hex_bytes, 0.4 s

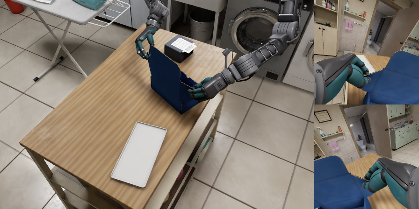R -51 825 998, 24 64 -73, -95 -2 -32, 0, tips 15 40 124, 20 53 125, 4 52 124, -13 50 122. L 127 826 783, -68 64 35, 47 2 88, 0, tips 17 -41 123, 21 -54 123, 9 -53 125, -12 -52 121. Base. Camera 1837, -1 76 65, 100 1 0

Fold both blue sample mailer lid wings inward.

80D76480A5347F9A72FFF7EC7FB7FF8008008008008008008037F27F78148A780AAC07F058EFFF7F180880A80080080080A80D7FF8078027F2800800800
